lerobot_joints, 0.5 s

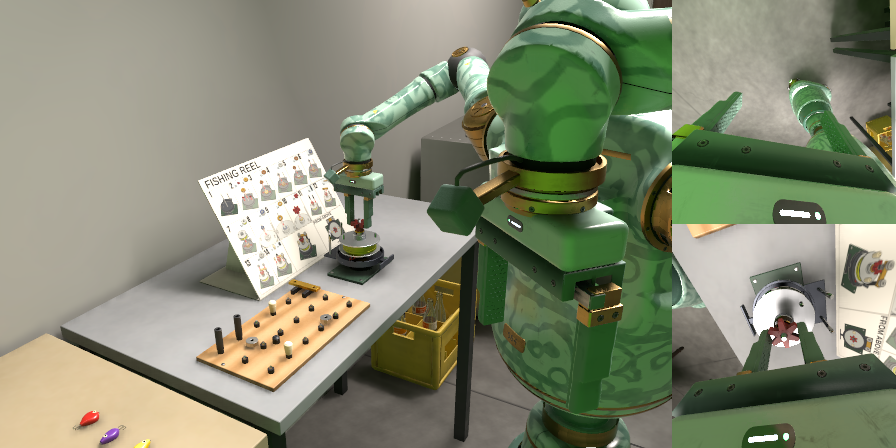R joints 63 116 -84 117 -108 73 -59, 219 -560 128, 0 0 -100, 63 -78 0, 37. L joints -3 132 18 105 164 -102 55, 390 372 401, 0 0 -100, 0 -100 0, 110. Torso joints 365. Base. Camera 639 707 670, -25 -89 -38, -96 29 -4
{"right_j1.pos": 62.9, "right_j2.pos": 116.4, "right_j3.pos": -84.2, "right_j4.pos": 116.9, "right_j5.pos": -108.3, "right_j6.pos": 73.3, "right_j7.pos": -58.8, "right_grip.pos": 34, "left_j1.pos": -3.1, "left_j2.pos": 132.5, "left_j3.pos": 18.2, "left_j4.pos": 104.8, "left_j5.pos": 163.8, "left_j6.pos": -102.3, "left_j7.pos": 55.1, "left_grip.pos": 100, "t1.pos": 365.1, "forward.pos": 0.0, "left.pos": 0.0, "turn_left.pos": 0.0}

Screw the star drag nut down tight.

{"right_j1.pos": 68.8, "right_j2.pos": 116.0, "right_j3.pos": -87.7, "right_j4.pos": 116.8, "right_j5.pos": -111.3, "right_j6.pos": 76.9, "right_j7.pos": -0.7, "right_grip.pos": 23, "left_j1.pos": -3.2, "left_j2.pos": 132.4, "left_j3.pos": 18.3, "left_j4.pos": 104.8, "left_j5.pos": 163.7, "left_j6.pos": -102.3, "left_j7.pos": 55.1, "left_grip.pos": 100, "t1.pos": 365.5, "forward.pos": 0.0, "left.pos": -0.1, "turn_left.pos": 0.0}
